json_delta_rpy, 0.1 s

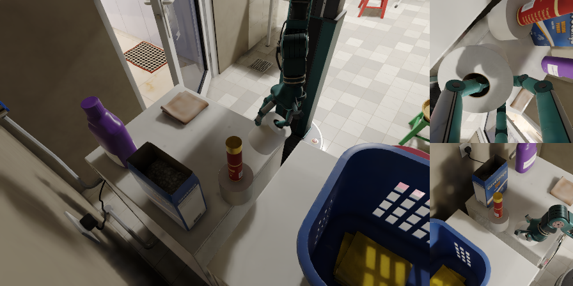R 576 158 170, 43 -37 -83, 16 -87 47, 35, tips 0 -28 151, 22 13 151, -21 12 151. Camera 1070 430 782, -43 -44 -79, -63 77 -9

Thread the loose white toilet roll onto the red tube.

{"arm": {"position": {"x": 2.3, "y": -10.9, "z": -1.0}, "rotation": {"roll": 2.1, "pitch": 1.9, "yaw": -2.9}, "grip": 0.14}}
